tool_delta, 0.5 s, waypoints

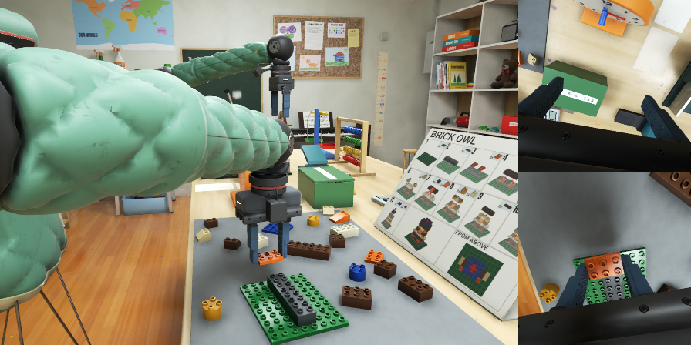R 14 290 604, 0 100 1, 92 0 38, 47. L 70 64 1204, 0 100 0, -26 0 97, 110. Camera 358, 0 22 98, 100 1 0

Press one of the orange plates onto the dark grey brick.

R448494506500499505490 L499500500500500500500
